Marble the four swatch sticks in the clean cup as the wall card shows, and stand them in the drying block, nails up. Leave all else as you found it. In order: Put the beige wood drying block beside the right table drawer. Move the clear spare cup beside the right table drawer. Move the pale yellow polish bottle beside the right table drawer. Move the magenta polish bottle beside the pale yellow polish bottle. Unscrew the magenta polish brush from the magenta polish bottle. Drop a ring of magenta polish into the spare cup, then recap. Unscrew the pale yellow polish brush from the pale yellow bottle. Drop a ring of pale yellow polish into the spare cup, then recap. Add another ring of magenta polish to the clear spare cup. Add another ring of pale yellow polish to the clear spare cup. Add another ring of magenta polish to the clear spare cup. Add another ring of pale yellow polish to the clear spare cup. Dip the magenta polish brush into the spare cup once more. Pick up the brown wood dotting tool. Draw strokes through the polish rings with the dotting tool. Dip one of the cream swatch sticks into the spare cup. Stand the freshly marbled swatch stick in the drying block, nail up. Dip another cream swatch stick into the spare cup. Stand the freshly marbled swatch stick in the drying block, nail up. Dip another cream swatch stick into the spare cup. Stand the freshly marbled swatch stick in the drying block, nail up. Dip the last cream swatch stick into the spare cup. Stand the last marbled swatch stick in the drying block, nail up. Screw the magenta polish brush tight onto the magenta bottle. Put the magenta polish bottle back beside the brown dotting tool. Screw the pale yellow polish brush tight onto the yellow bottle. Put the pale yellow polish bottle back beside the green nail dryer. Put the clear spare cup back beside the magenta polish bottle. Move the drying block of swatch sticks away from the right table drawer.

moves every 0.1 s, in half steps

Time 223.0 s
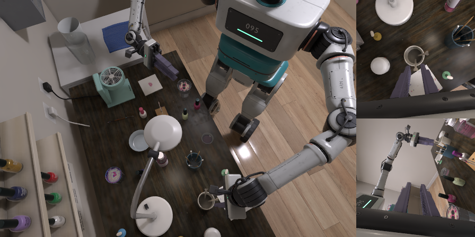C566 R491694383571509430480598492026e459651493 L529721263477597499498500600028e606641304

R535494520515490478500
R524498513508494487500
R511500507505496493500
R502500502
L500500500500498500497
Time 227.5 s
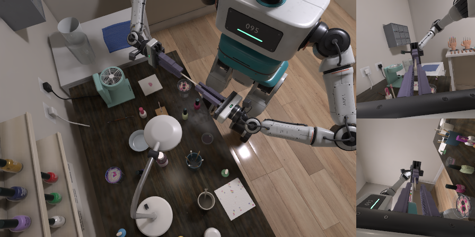C566 R497693386576506435492600499026e459651493 L513694372424495565564506576010e635681311

R500500500500500500474
hold
hold
hold
hold
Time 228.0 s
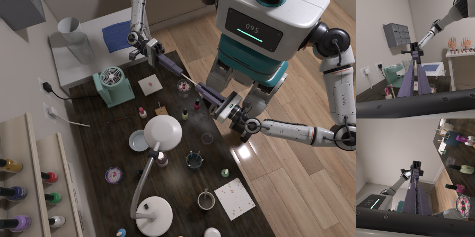C566 R497693386576506435492600499001e459651493 L513694372424495565564506576010e635681311

hold
hold
hold
L500498500500500500517
hold
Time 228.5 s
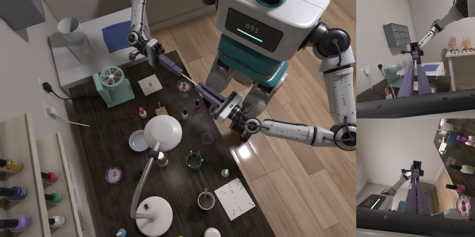C566 R497693386576505435493600499001e459651493 L513694372424495565564506576010e635681311

hold
hold
L500500500
hold
R493498505 L504502498
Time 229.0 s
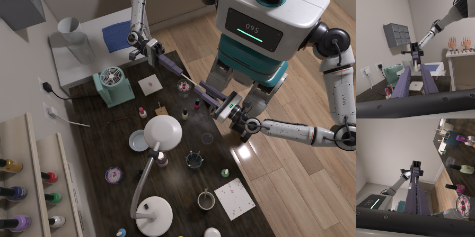C566 R496693386576506435492600499001e459651493 L513694372424495565564506576027e635681311

R482498516 L511502491
R471498528503494508500 L518502484
R464498537511486521500 L524502481
R472500534521474540500 L524502481
R491502521530460561500 L516502486
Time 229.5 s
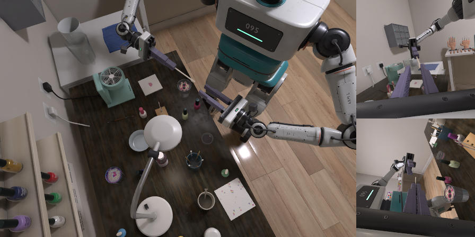C566 R490693394581529449470595508001e461649496 L518695368424495565564506576027e641679312

R500504512536454572500 L509500491
R497504510538454576500 L503500496
R491514509535460566500
R491534505525472549500
R495542505514482528500
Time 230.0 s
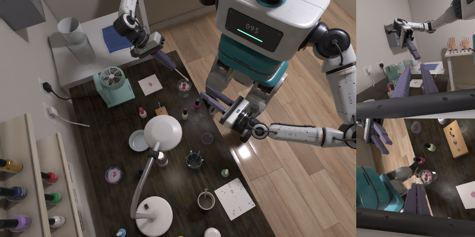C566 R488696396561579489422562511001e452650478 L519695367424495565564506576027e642679312

R499536504506492511500 L500500500
R500524502
hold
R500502500
hold
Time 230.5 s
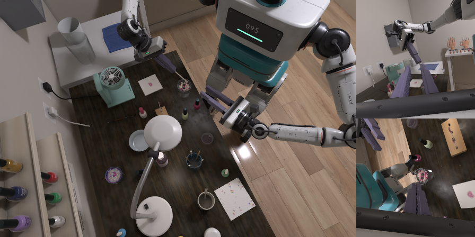C566 R488702397557582493419557510001e451651476 L519695367424495565564506576027e642679312

hold
R500514500e500498498 L492500499511500489493
R500526500e500498500 L482498498523502473500
R500528500500500500500 L469496498537504455500
R500526500 L460492499547504441500e443442467
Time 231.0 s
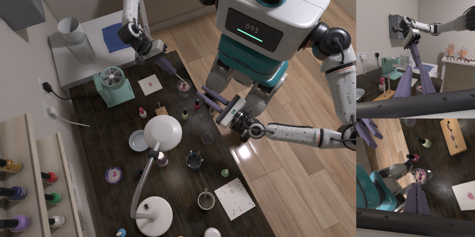C566 R488707397557582493419557510001e451651476 L514694367425500566563474573020e637675309

R500524500 L453492498554504433500
R500522500 L453492496555504428500
R502522500 L453492498555500426500
R504522499 L453492498555498424500
R504520499 L453492498555494424500e421412496
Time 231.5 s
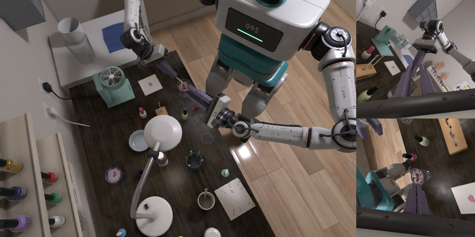C566 R489712397557582493419557510001e451653476 L503692366430513570529416545020e618655302

R504516499 L453492496552492423500e418410507
R502510500 L453492496551490423500e419416516
R500500500 L453492496551488423500
R500484500 L453492496549484423500
R500470500 L453492496546482421500
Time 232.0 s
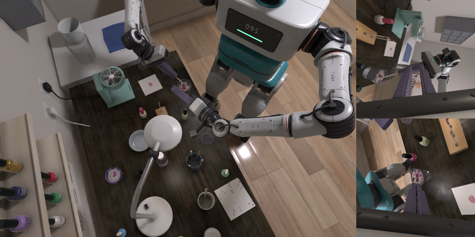C566 R489713396557582493419557510001e451653476 L490690365437527573459409498020e596633307

R500452500 L453490498546480421500e434452539
R498438498500502498500 L453490498543478424500e446478531
R492434487491512493500 L459494497537480431500e455494526
R483444474480524486500 L467494498533482441500e462502521
R470468455466540474500 L476496499525486456500e476508513
